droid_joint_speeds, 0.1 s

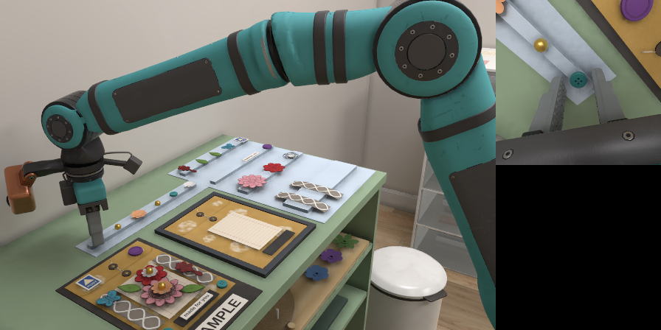R joints -7 22 88 0 70 -41, 849 103 14, 0 1 -100, -75 66 1, 29. Camera 290 671 494, 36 -83 -42, -92 -39 -2

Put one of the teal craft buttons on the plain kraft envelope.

[-0.01, 0.01, 0.00, 0.00, 0.00, 0.01, 0.88]
